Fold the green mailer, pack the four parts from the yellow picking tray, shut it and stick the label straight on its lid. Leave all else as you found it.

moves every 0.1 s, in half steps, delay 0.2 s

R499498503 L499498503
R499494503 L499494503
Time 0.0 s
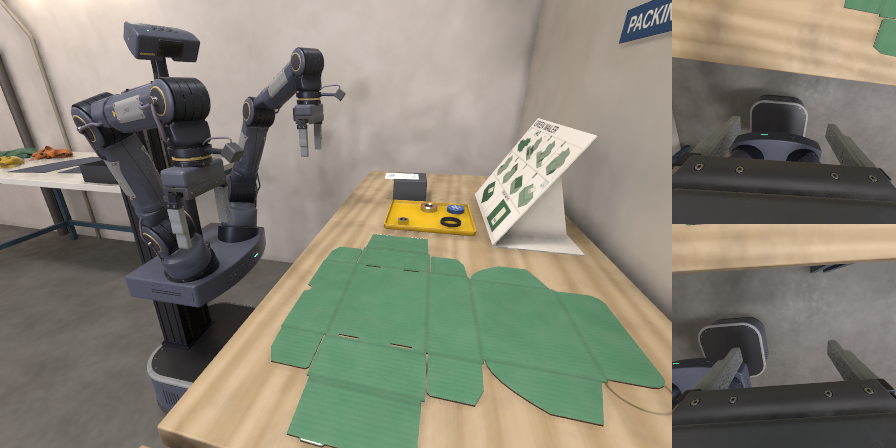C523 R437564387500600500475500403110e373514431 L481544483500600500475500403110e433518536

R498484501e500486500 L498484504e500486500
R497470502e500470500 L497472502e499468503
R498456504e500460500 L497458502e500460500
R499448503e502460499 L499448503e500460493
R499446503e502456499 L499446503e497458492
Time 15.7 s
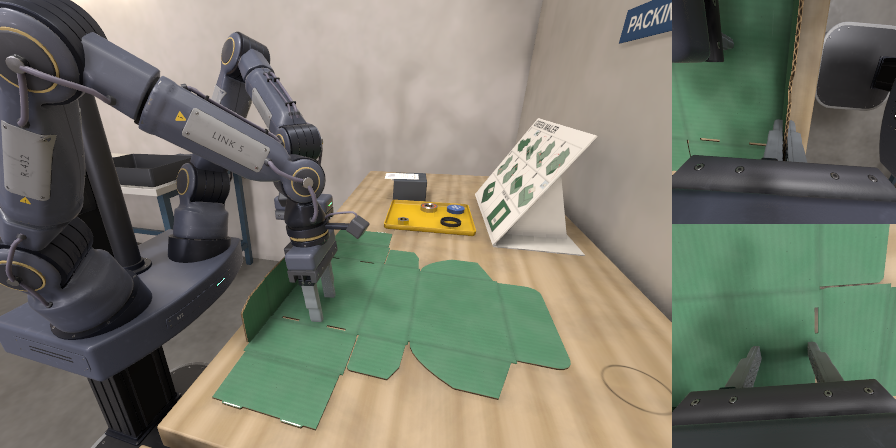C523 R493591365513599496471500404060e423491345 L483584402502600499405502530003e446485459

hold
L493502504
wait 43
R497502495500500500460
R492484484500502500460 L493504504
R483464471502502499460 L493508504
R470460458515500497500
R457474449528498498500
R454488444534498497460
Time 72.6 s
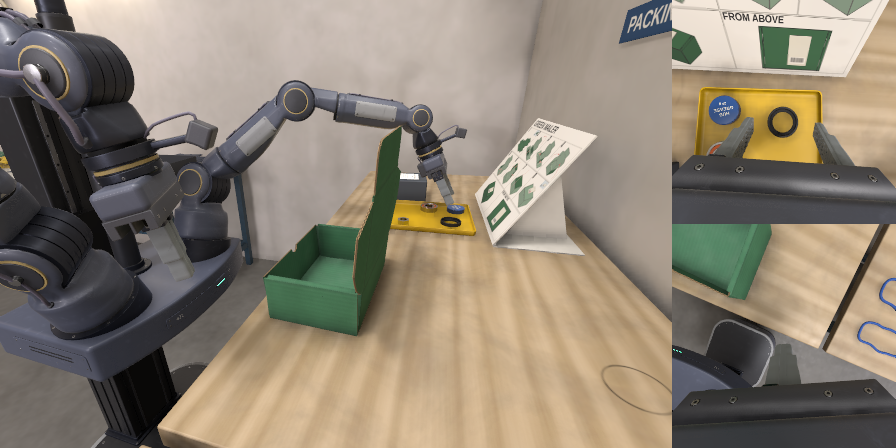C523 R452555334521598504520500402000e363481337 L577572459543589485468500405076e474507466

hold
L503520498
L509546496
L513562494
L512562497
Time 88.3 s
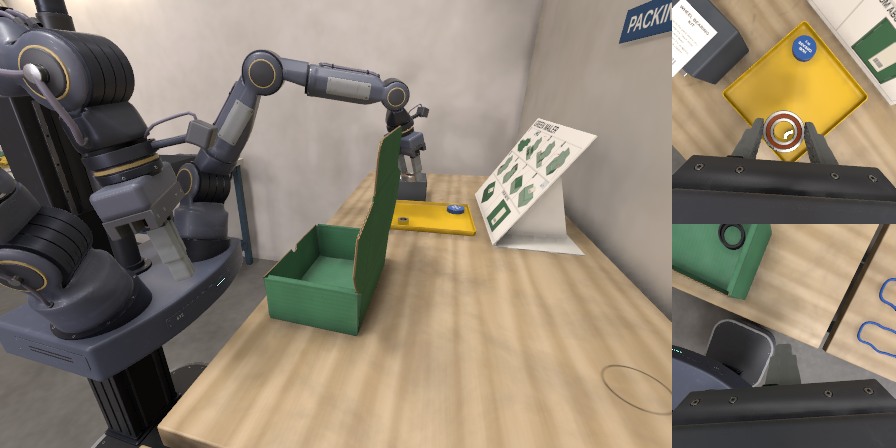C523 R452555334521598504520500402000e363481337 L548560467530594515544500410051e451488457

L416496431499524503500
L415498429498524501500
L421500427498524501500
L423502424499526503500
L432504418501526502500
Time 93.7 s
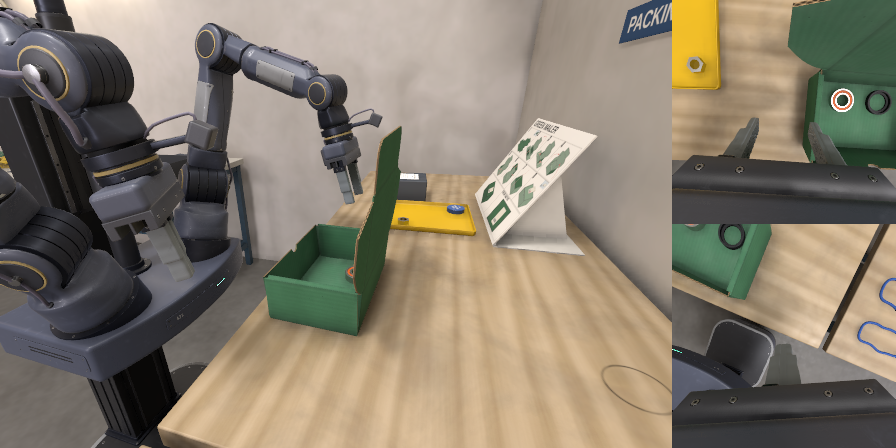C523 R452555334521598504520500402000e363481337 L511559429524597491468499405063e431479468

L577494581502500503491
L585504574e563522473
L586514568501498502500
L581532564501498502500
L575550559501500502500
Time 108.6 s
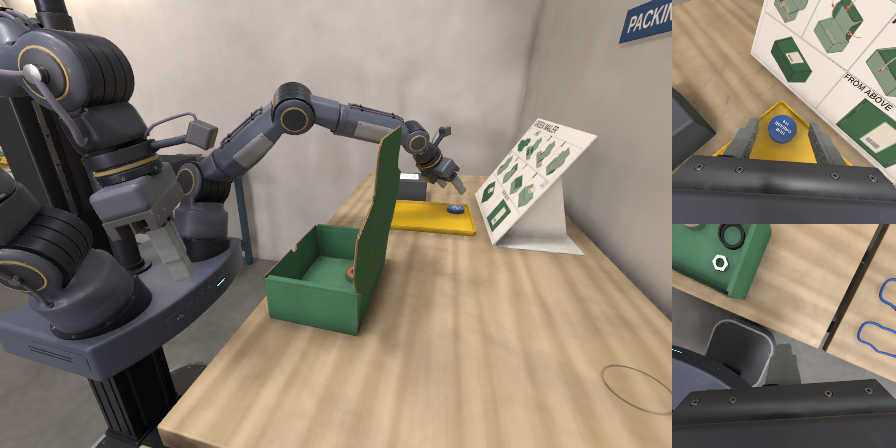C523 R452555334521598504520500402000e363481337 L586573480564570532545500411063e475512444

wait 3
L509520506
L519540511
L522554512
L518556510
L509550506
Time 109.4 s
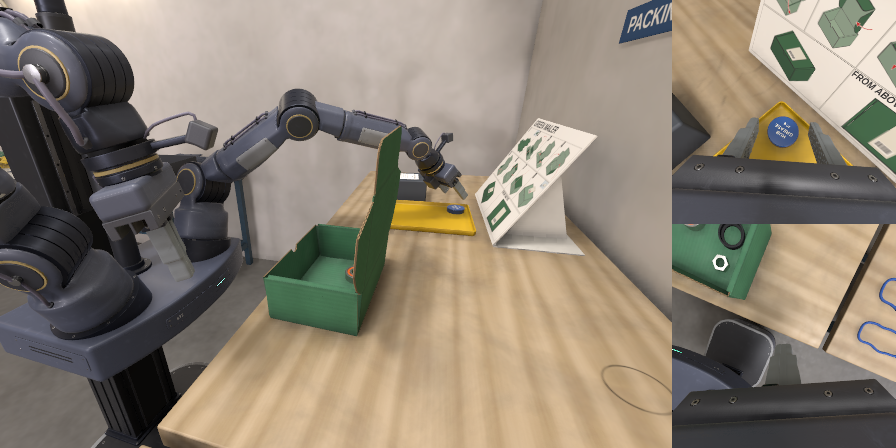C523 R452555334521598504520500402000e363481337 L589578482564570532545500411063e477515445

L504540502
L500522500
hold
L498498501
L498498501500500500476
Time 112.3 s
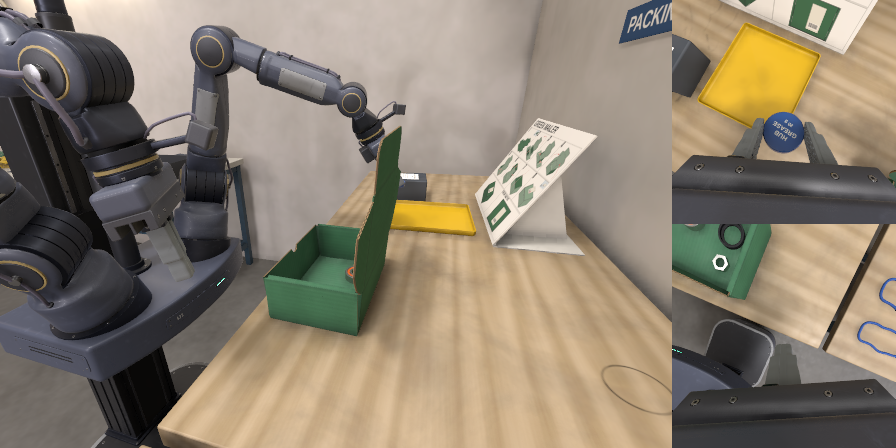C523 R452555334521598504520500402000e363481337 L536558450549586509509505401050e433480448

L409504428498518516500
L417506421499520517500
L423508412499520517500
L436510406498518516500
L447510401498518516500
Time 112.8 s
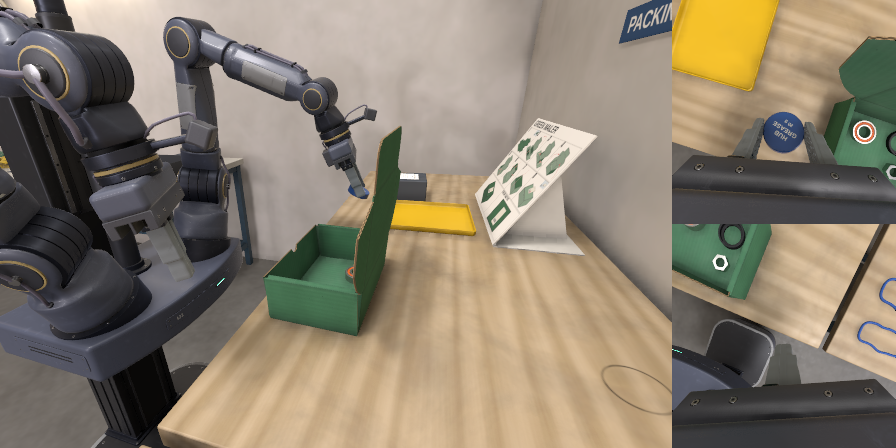C523 R452555334521598504520500402000e363481337 L510559429537593501489505401050e418476451

L457512394498518516500
L468514397497518514500e515514442
L475512408499516513500
L480510429499512510500
L487504463
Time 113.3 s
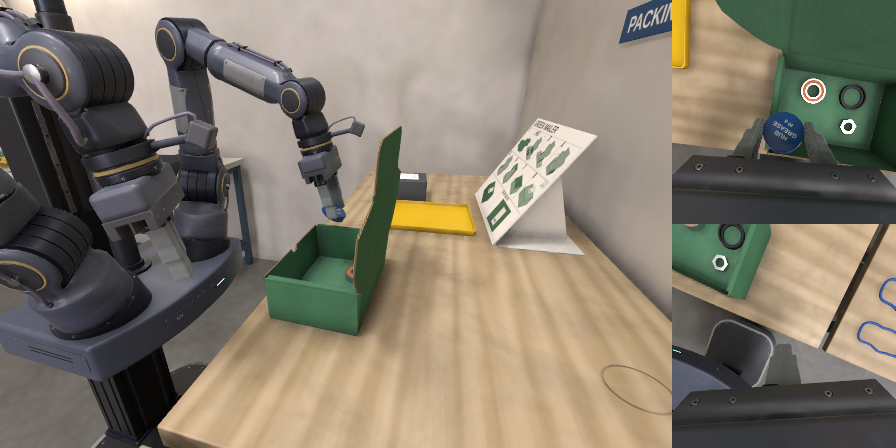C523 R452555334521598504520500402000e363481337 L498563404524597495474502403050e420478442

L494500487498502501500
hold
hold
hold
hold
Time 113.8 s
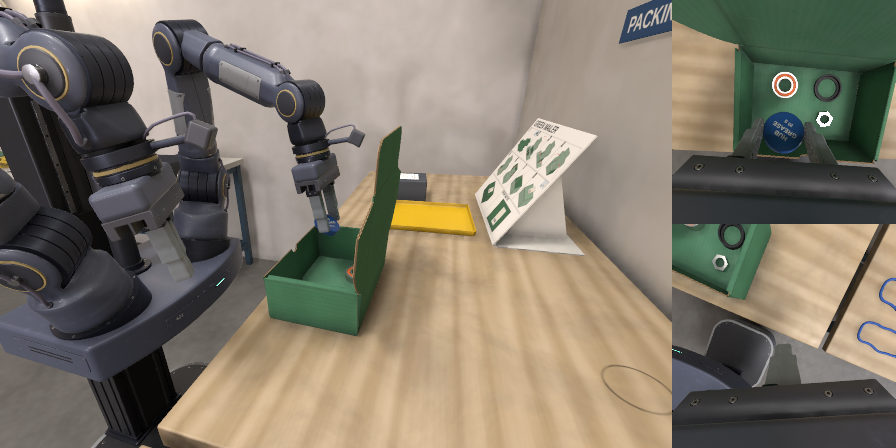C523 R452555334521598504520500402000e363481337 L496564394519598494469500405050e421480436

L501498504
hold
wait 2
L499524503
L499550503
L498570501
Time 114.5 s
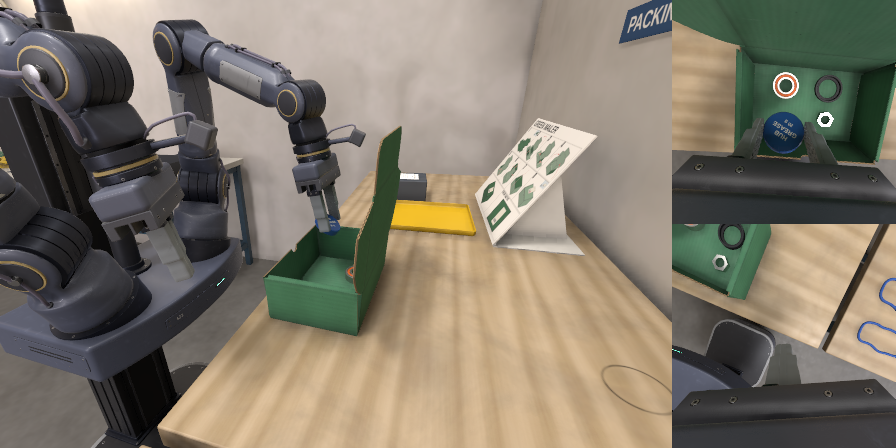C523 R452555334521598504520500402000e363481337 L496564394520598494469500405050e421480436

L498578501
L497574502
L497564502
L498552501
L498536501498502501513
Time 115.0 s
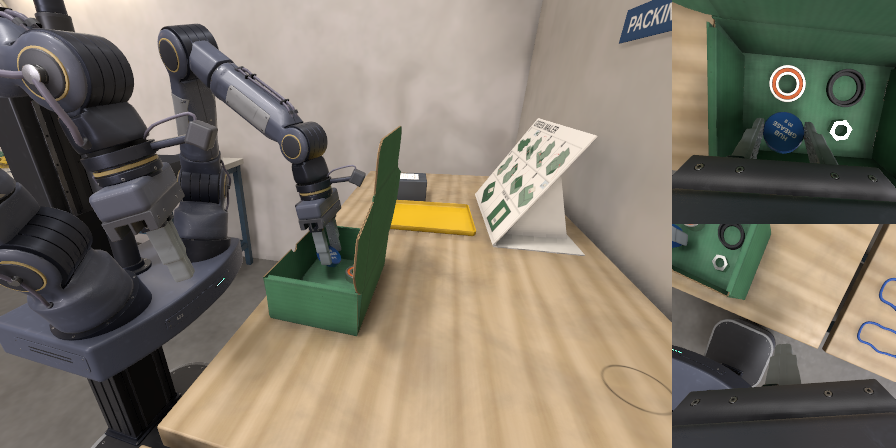C523 R452555334521598504520500402000e363481337 L496585394519598494469500405050e427484429

L498520504
L501514502500500500500
hold
hold
hold
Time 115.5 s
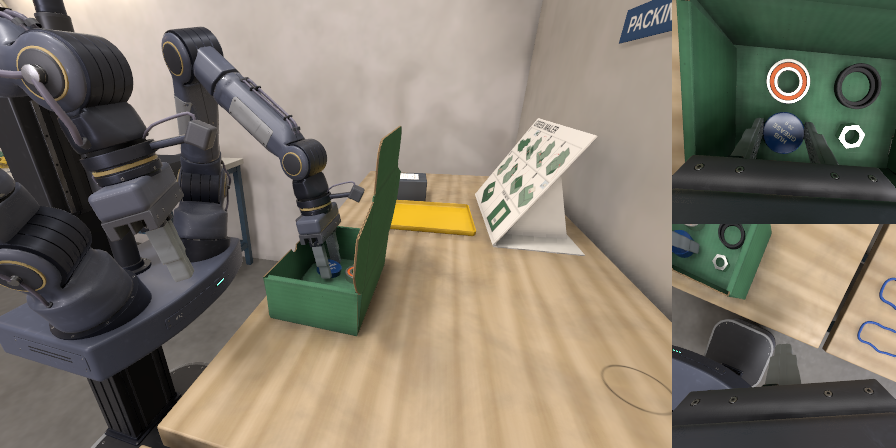C523 R452555334521598504520500402000e363481337 L496590394520598494468500405058e429485428

hold
hold
hold
R507498500505512504520 L498472501
R513496498510522508500 L498442501
R521494498513530508500 L499414503e468480528
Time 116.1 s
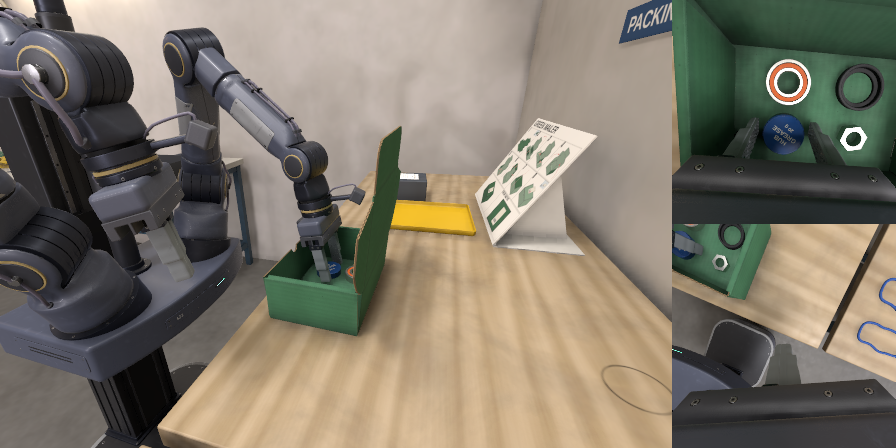C523 R452555334521598505520500402000e365481337 L496590394519598494468500405063e429485428

R522494500514534507500 L498402504500500500467e466480532
R522494500515534509500 L493400504498496501500e471482536
R522494497515534509500 L491410511498492504500e479486533
R522496497514534510500 L492440520497482509500
R523496499515536509500 L493466529494472513500
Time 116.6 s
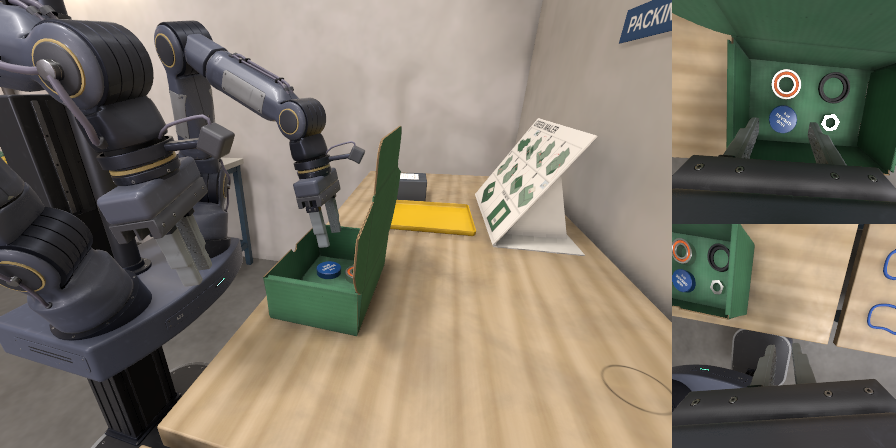C523 R458554333515598512490514401020e375480338 L495567395519598493470499405049e421480437

R523494499515536509500 L495486532493468514500
R522492497514534507500 L495490532493468514500
R522494497515534509500 L495492532493466514500
R523496499515534509500 L494492530493466514500
R522494500515534509500 L494494530493468514500
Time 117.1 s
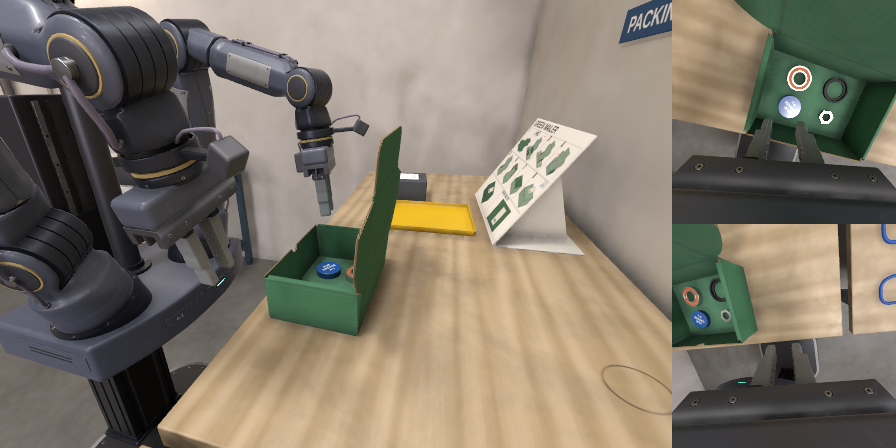C523 R464553332512597521460524411020e382480338 L494560401510599491493492401030e421479441

R521494498514534507500 L495492532491468515500
R522494497514536507500 L495492532491468515500
R522494497515536509500 L495492532493468514500
R523494499515534509500 L495492529493468514500
R523494499515534509500 L495492529494468516500
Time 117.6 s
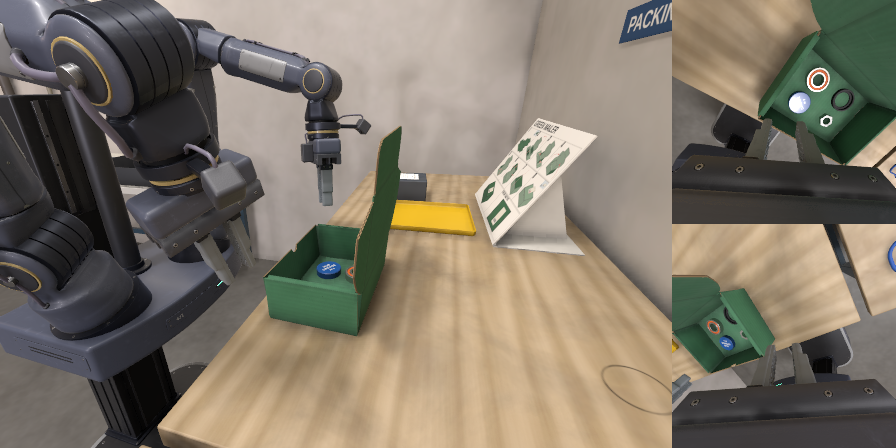C523 R471551331513594532429531437020e392481337 L493557411499599485529485405030e423478447

R521494498515534509500 L495492532493468514500
R522494497514534507500 L495492532493468514500
R521494498513532508500 L494492528493472514500e503500508
R516496499512526507500 L495494522495476511500e502500503
R507498500507514503500 L497496514497486507500
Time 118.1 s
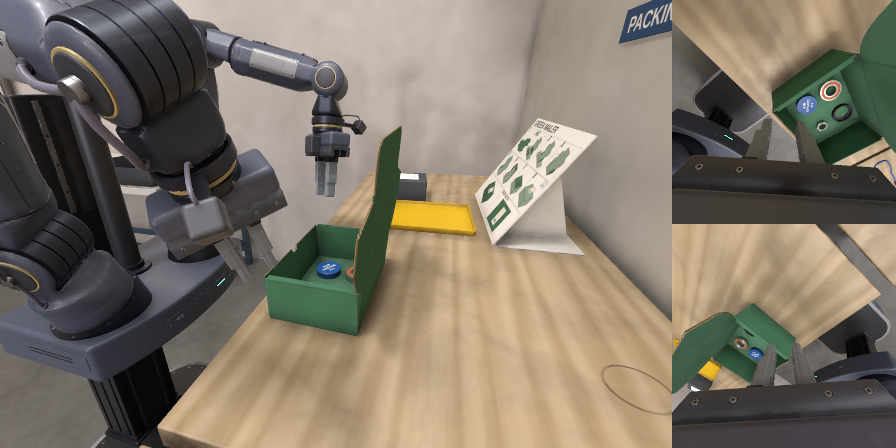C523 R477550330516590540412532464020e396482337 L492556418492597477555485418030e424478451

hold
R498498501
hold
R498498501500500500500
hold
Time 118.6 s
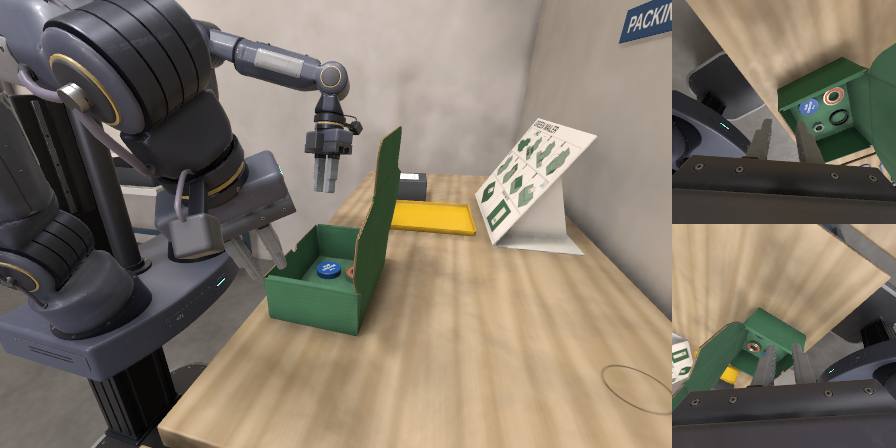C523 R480550330518589542408530477020e398483337 L492555421489596474565487425030e424477451

hold
L497500499
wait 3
B496501499
B485504496
B474507493
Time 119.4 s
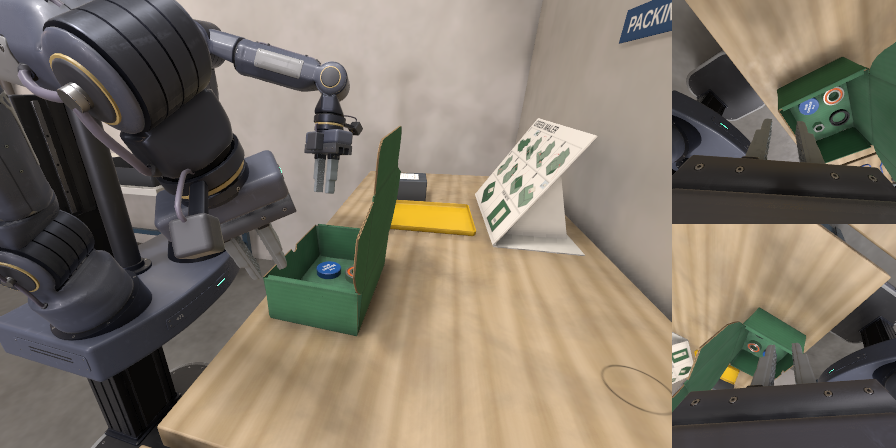C523 R479550330518589542408530477020e398483337 L492555420489596474565487425030e424477451

L492496506499500498500 B472508492
B479506494
hold
hold
L503500498
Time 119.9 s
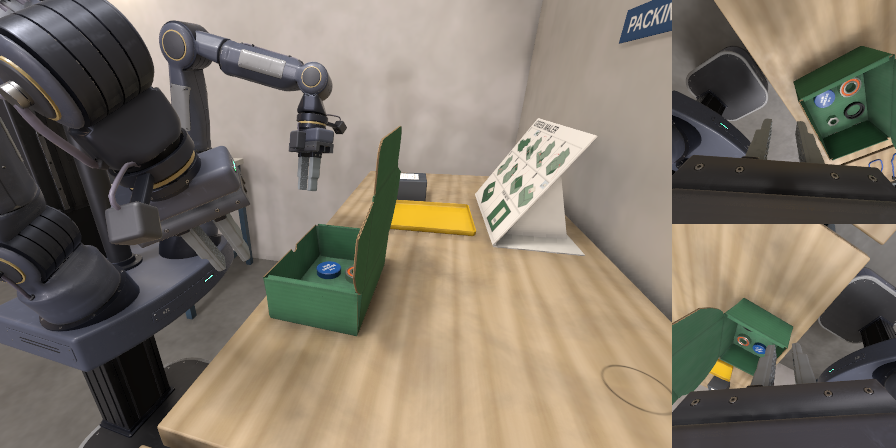C523 R467549334520589542407531478020e387483342 L481555425489596474563486424030e415477457

hold
hold
R497498502
hold
hold
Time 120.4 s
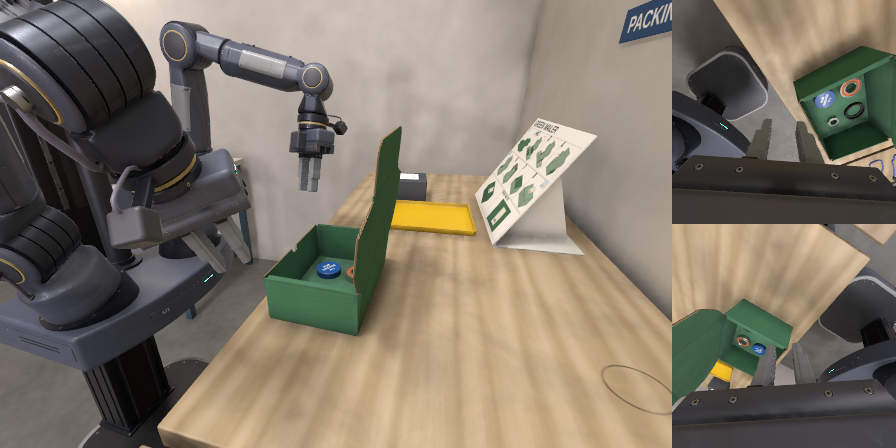C523 R468550334519589542407530479020e387483342 L482555424489596474563487423030e415477457

hold
L500506493498490504500
L502514482497480507500
L506520472498474511500
R503498501500502500500 L505522468496470512500
R523502495506510501500 L505522468494468513500
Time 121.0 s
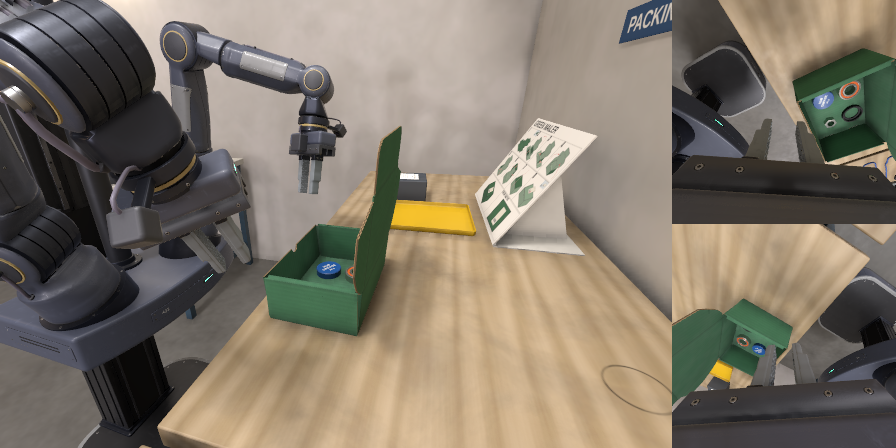C523 R468550334519589542407530479020e387483342 L483557421488595472570488430030e417478453

R546504489511520505500 L505522468494468513500
R566506483514528507500 L508524468496468512500
R576506481517532508500 L506524470495468511500
R581506480517534508500 L502530467495470511500
R577506483517532508500 L501536468497476509500
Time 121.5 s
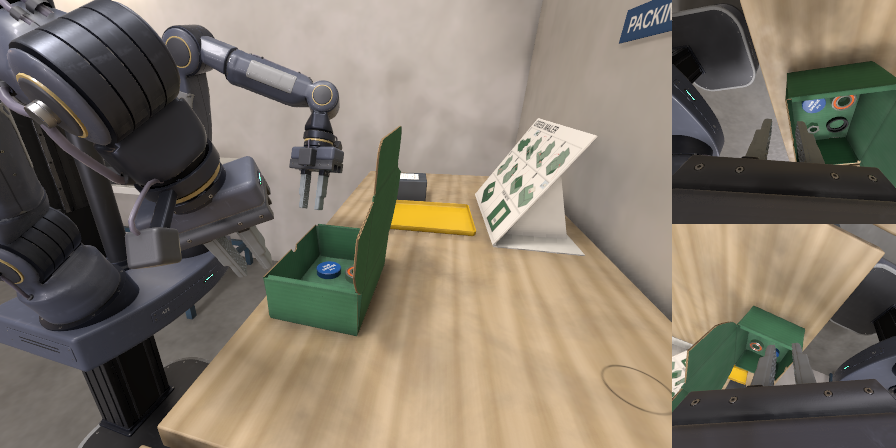C523 R479551331523586546404527497020e400488340 L485564412486592464589496454030e421481445

R582506482517532508500 L497540473499486506500
R586506484517530508500 L493542478e508512473
R588504499517522508500 L491540482e508512476
R585502516519512507505 L491536487499500498470e508510480
R554500541520502506500 L496520493
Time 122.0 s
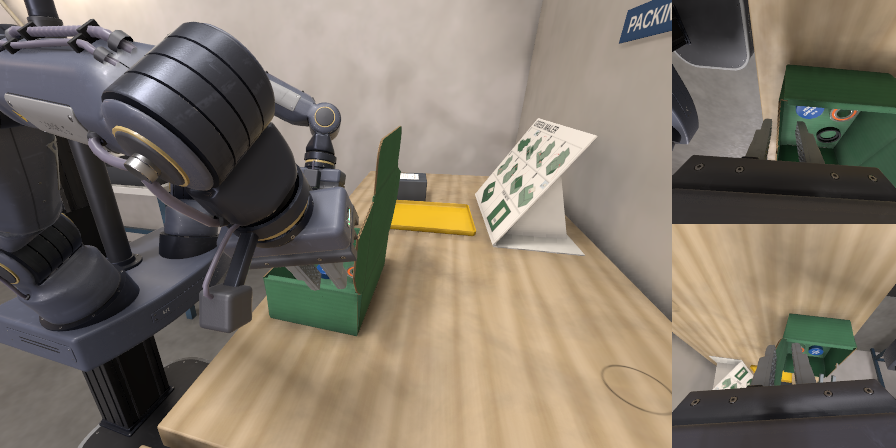C523 R499553326529581551405518525020e415499337 L485573405486591461595500468030e424484439

R517500556522500507513
R484496552520500508500
R462498540520498508528
R459500539521498503500
R469500547524500496513
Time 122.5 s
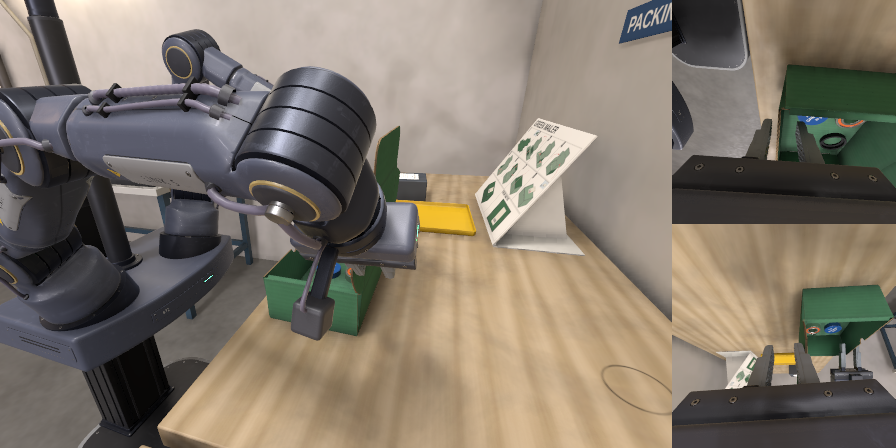C523 R509554336525571565405503532039e424509335 L484578403487591460595500468026e425485437

R481498555524500493500
R493498562524498493500
R502498561520500494500
R507496558516500495500
R516496554 L497500499500500500500
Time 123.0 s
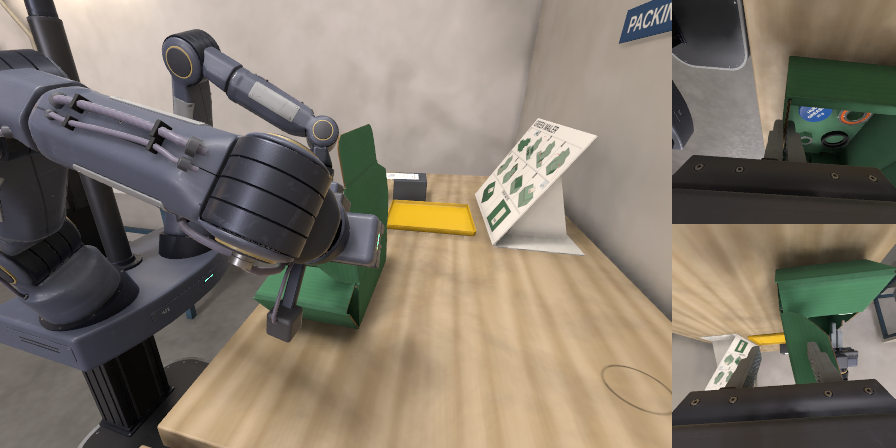C523 R504554349526555579405500532059e419503334 L484578403487591460595500468002e425485437

R524498544504500499481
R512500533
R493500526500500500460
R498496518
R513498513499500498460
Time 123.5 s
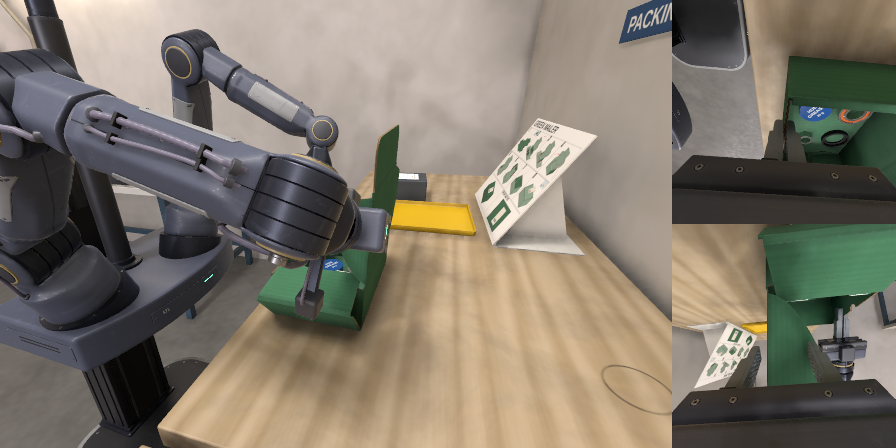C523 R508554359527550582405499531057e420504337 L484578403487591461595500469002e424485437

R517500508500500500490
R512500504500500500485
hold
hold
hold
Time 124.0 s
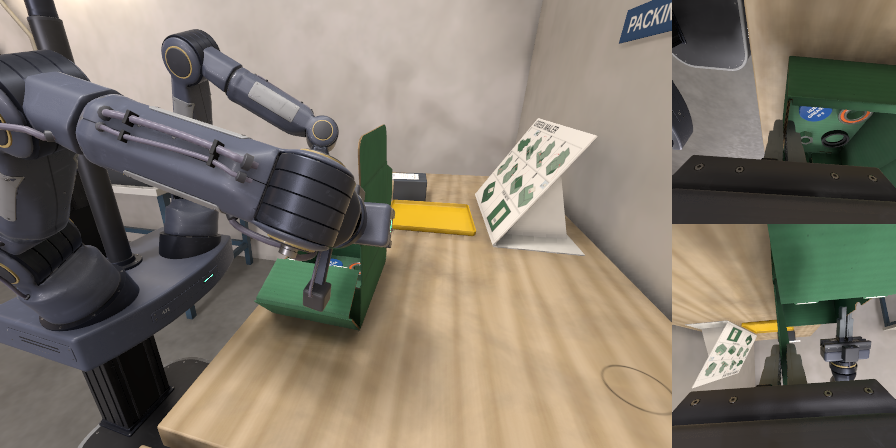C523 R510553361527550582405501531012e422505338 L484578403487591460595500469002e424485437

hold
hold
hold
L499498498498500501522
hold
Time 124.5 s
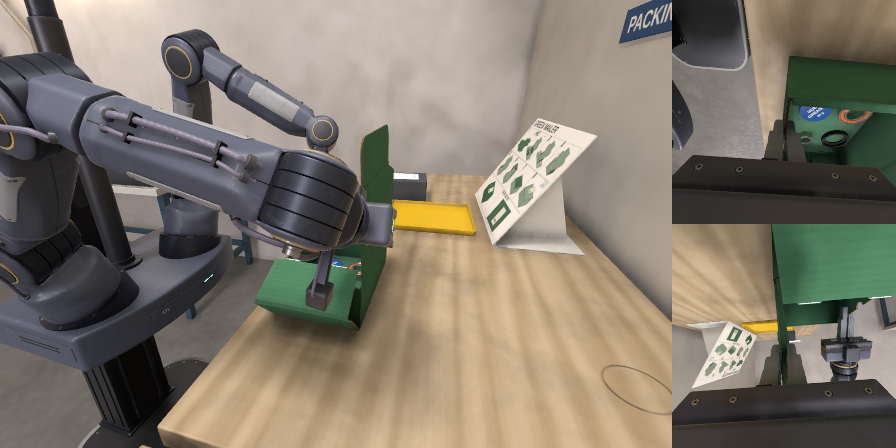C523 R510554361527550582405501531007e422505338 L484578403487591461595500468002e425485437

hold
hold
hold
hold
L499494506
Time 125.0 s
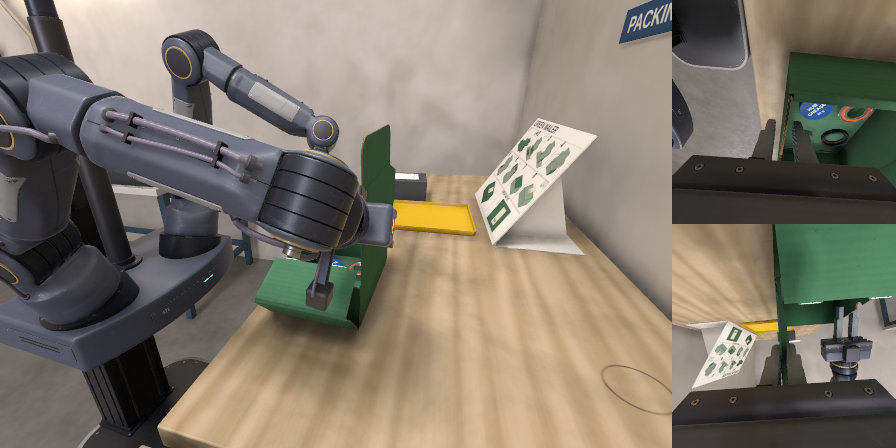C523 R510554361527550582405500531006e422505338 L484578403487591460595500468024e425485437

L503472515
L507448524499502498510
L510444527503510493500
L513454523507520488500
L513472516509526485500
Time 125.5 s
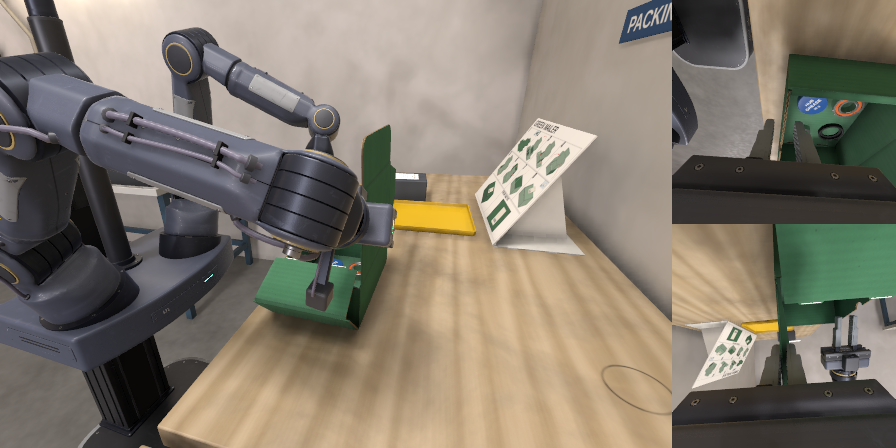C523 R510554361527550582405500531006e422505338 L485571406487591460594499467024e424483440

L512488511510530482500
L512494507510532479500
L512496507510532479500
L512494507510532479500e492502491
L510494508511534481500
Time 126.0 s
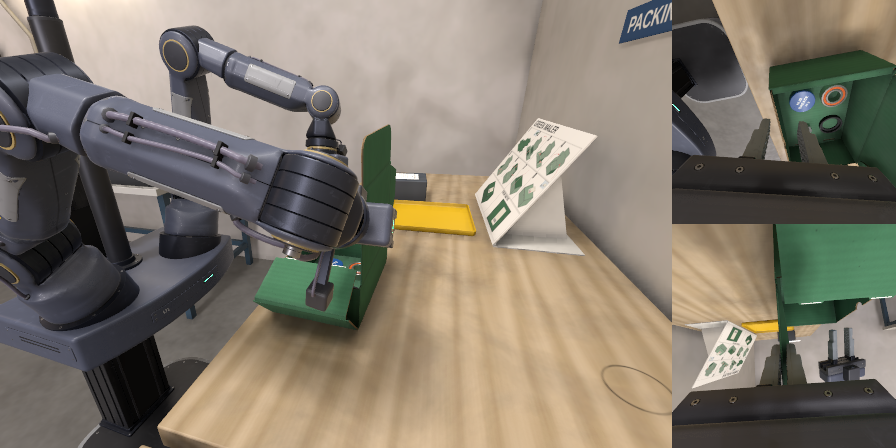C523 R510554361527550582405500531006e422505338 L489566410494596472580487441034e421482442

L510496508511534481500
L512496507510532479500
L512494507508530480500
L512494507510532479500
L512494507510532479500
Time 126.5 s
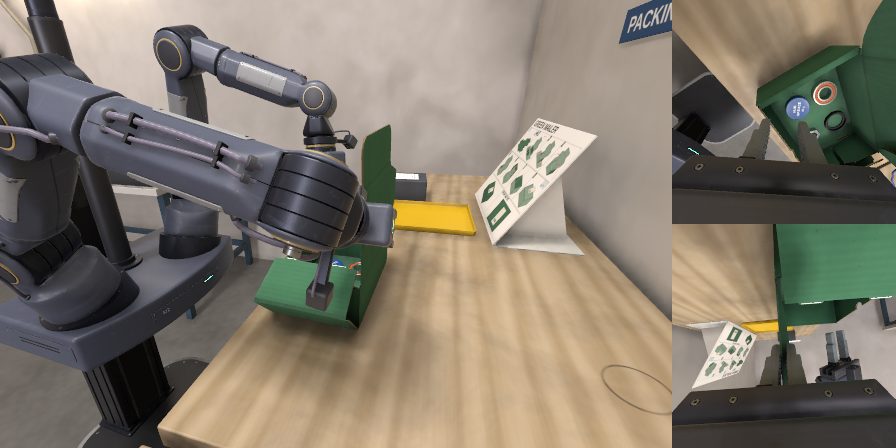C523 R510554361527550582405500531006e422505338 L493565411505598481555482418034e418481442

L512494507510532479500
L511494509511534481500
L510496508511534481500
L512496507510532479500
L513498506510530479500
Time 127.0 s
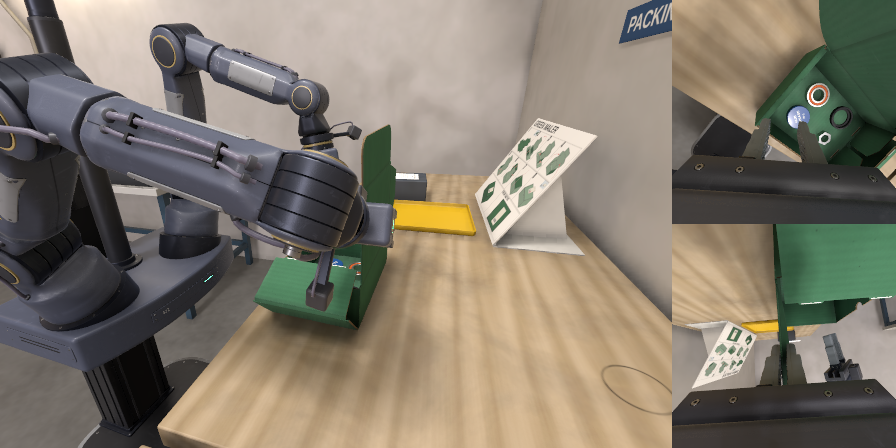C523 R510554361527550582405500531006e422505338 L496564413519597487523483404034e415480445

L513504506508532480500
L517512503508532480500
L518516502511532481500
L519518500511532481500
L522522500510532479500
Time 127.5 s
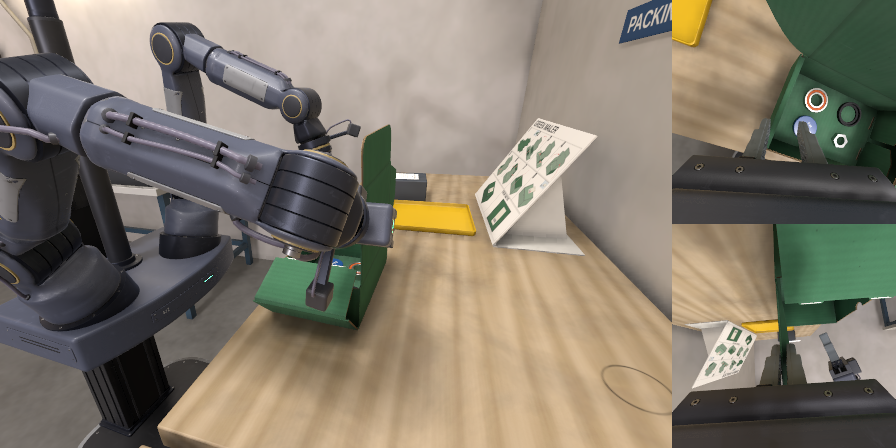C523 R510554361527550582405500531006e422505338 L501566414533594488491491401034e415479447

L520530501508528480494
L517556501506520487500
L515580497503510493483
L509578499
L502558499
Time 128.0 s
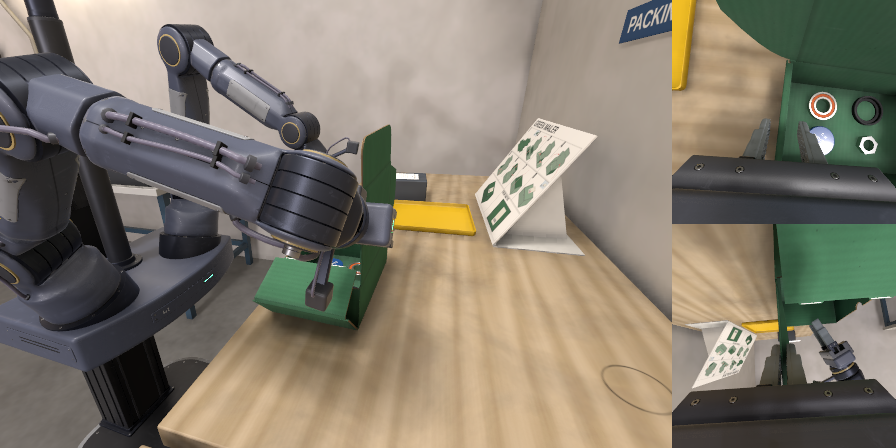C523 R510554361527550582405500531006e422505338 L507579413543589486469500405034e421481444

L500542500
L498532501
L498518501
L497512502
hold
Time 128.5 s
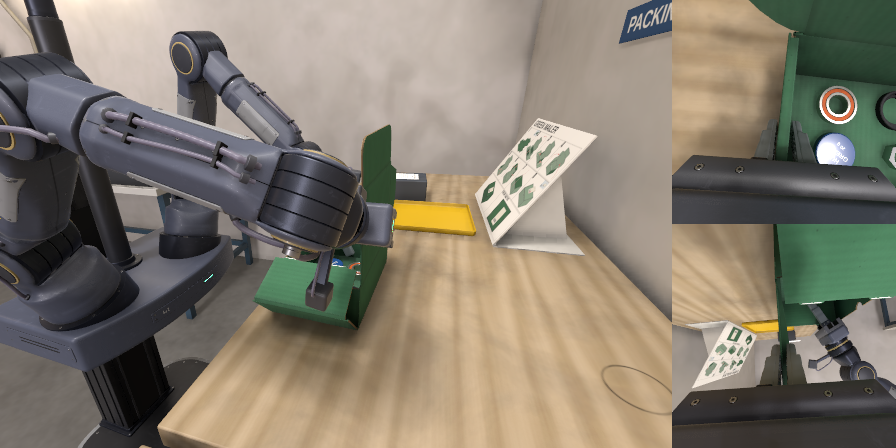C523 R510554361527550582405501531006e422505338 L507589412543589486469500405017e427484441

hold
R501498502500502500536 L499510503499500498482
hold
hold
L499508503499500496500
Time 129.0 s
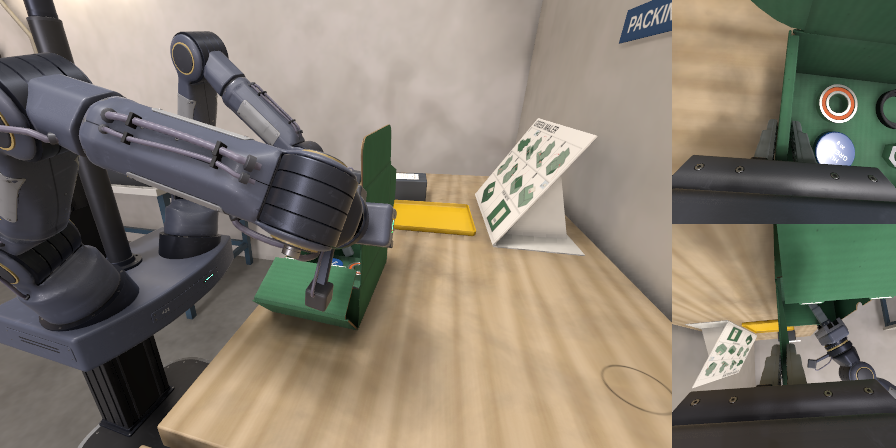C523 R510554361527550582405500531006e422505338 L507589413542590486469500405017e427484441

R499498503
hold
R493490490500500500503
R486478468
R481464443
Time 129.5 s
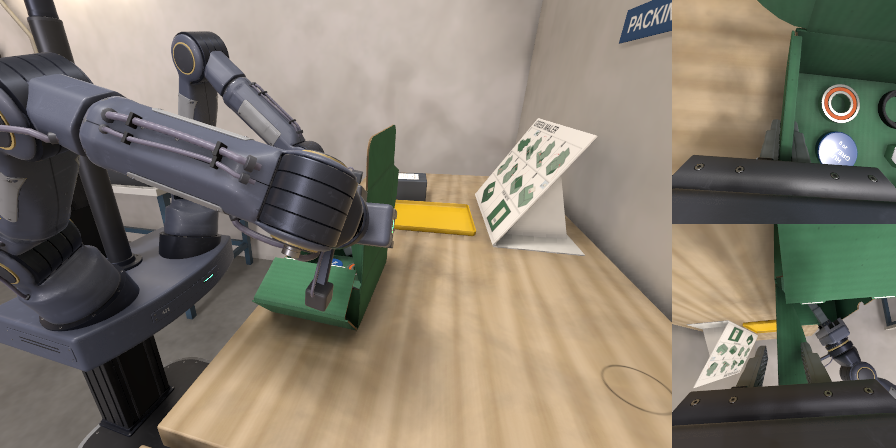C523 R510553361528550582405500532046e422505337 L507589413542590486469500405009e427484441

R475452423
R470458426497498495511
R469476446490494485500
R472496468485490477500e477480498
R476506478481490472500e475476502
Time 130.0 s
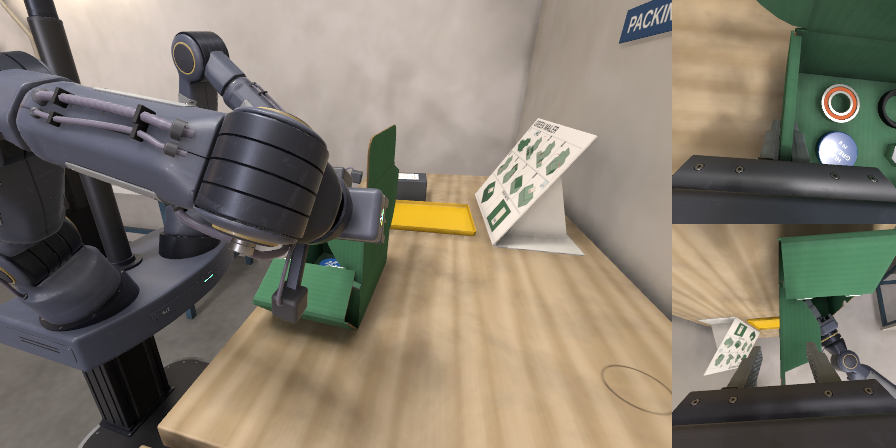C523 R504544345529551581405504531056e419505332 L507589413542590486468500405009e427484442

R476510482480490470500
R473512482480490470500
R472512483480490470500
R475510483480490470500
R476510485480490470500
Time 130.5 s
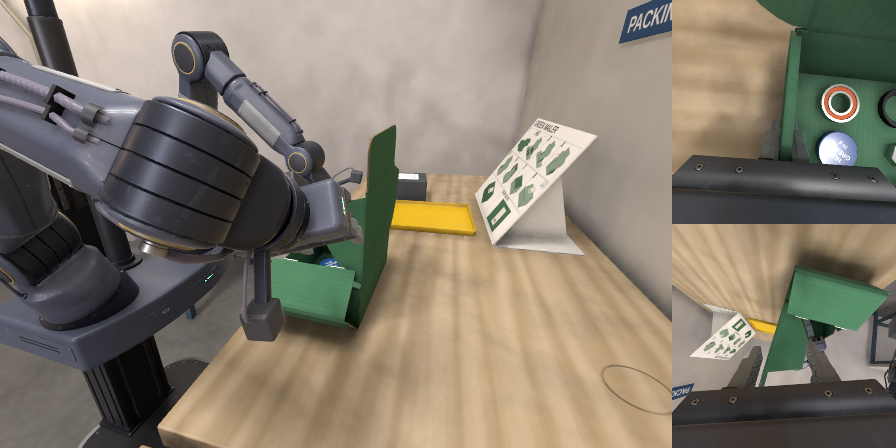C523 R497547338537556574409536517056e408497332 L507589413542590486468500405009e427484442

R476510485481490472500
R473512482480490470500
R473512482480490470500
R474512486480488470500
R476512489481488472500
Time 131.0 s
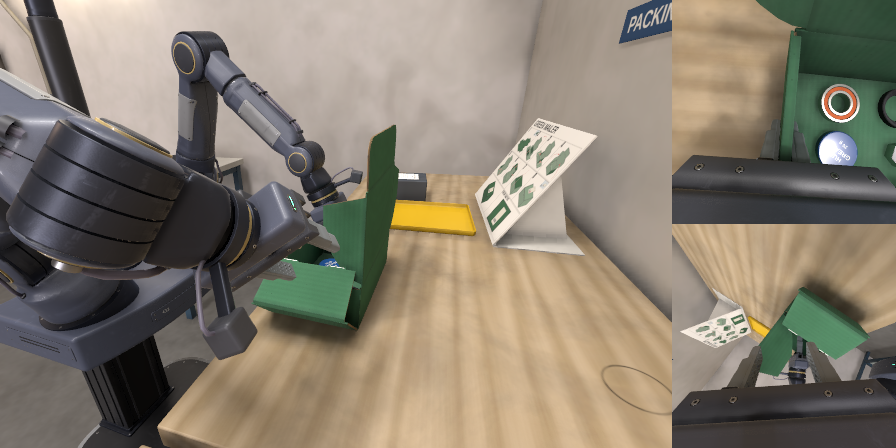C523 R490551333546557568422563500056e399492331 L507589413542590486468500405009e428484442

R478518495480490470500
R479526504482490469500
R481532515482490469500
R483536521480490470500
R483536525480490470500
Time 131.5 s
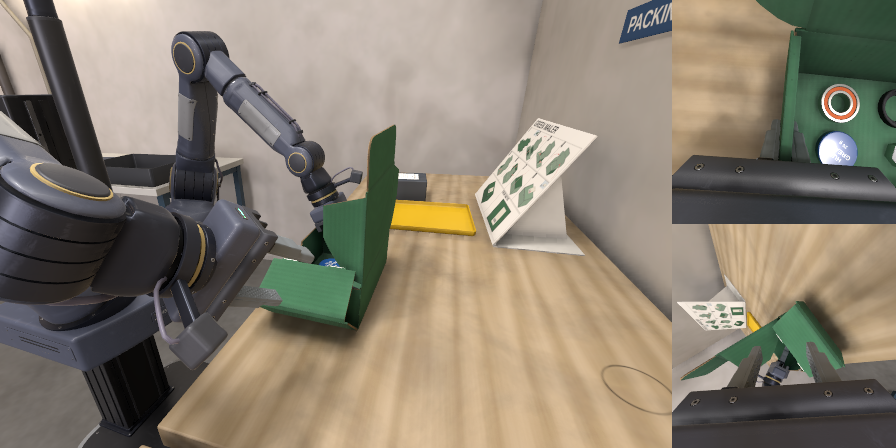C523 R485557333556554563443580481056e391490330 L507589413542590486468500405009e428484442

R483538528480490470500
R483538525480490470500
R483538525480490470500
R485536524481490472500
R485532522483490475500
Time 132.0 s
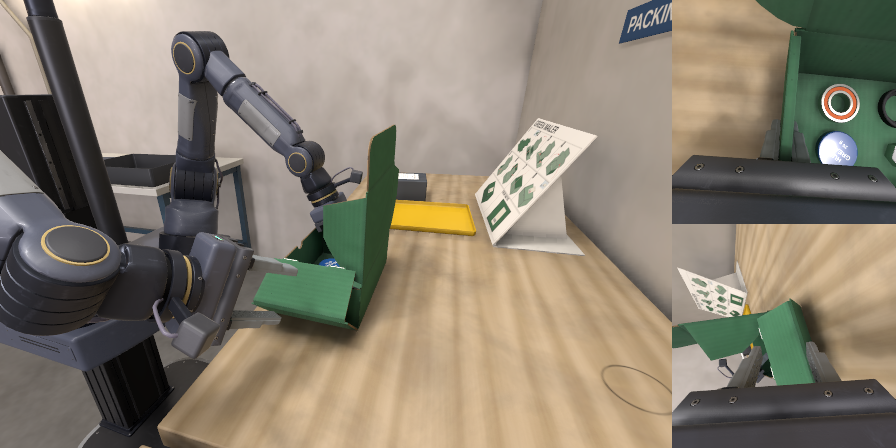C523 R481567340565548559470587462056e387489328 L507589413542590486468500405009e428484441

R489524517488494482500
hold
hold
R498498501
hold
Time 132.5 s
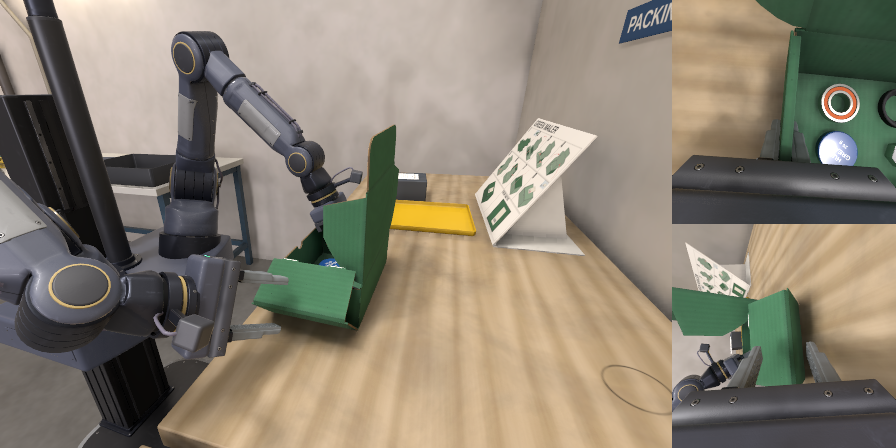C523 R479572343568544558484587453056e386491326 L507589413542590486468500405009e428484441

R504502507
R514508517
R524512525
R525514527
R521506525497500499500
R510496519494502502500
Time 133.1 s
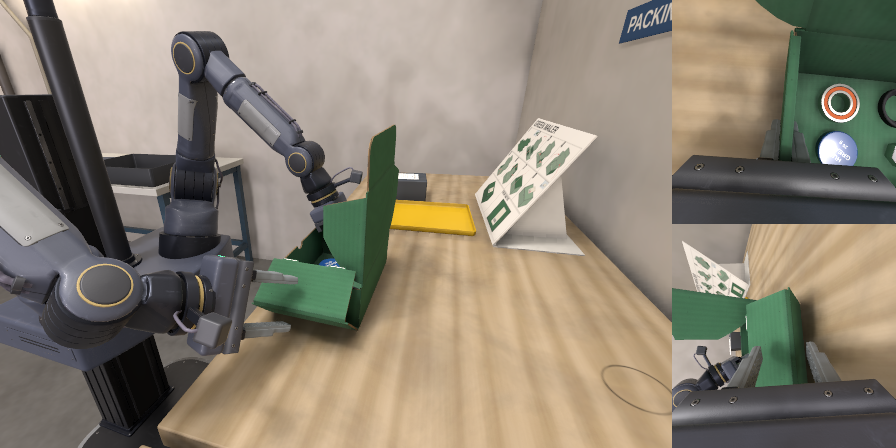C523 R483575347568545558483587453056e390492326 L507589413542590486468500405009e427484441

R505488516488502503500
R504488517482500505500
R505490518478500507500
R505490523477500508500
R506492527475498509500
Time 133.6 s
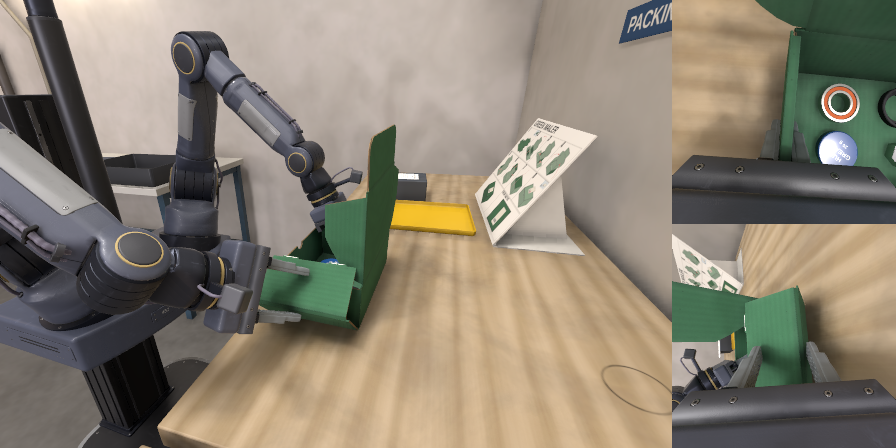C523 R485573351567554551480579443057e389489330 L507589413542590486468500405009e428484441

R507494529473498510500
R506496527473500510500
R507496524473500510500
R507498524473500510500
R507500524472500509500
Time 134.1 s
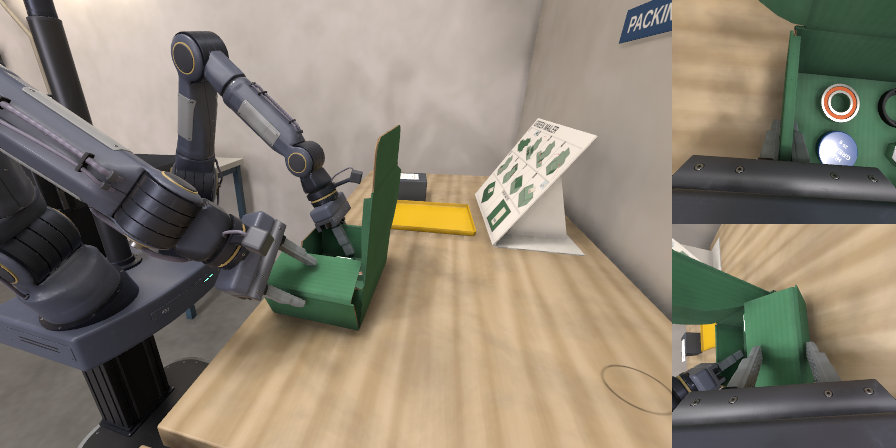C523 R487572356562569538474563427057e388485338 L507589413542590486469500405009e427484441

R505500523474500508500
R507502522475500509500
R504500517479500509500
R501500509
R498500501497500499500
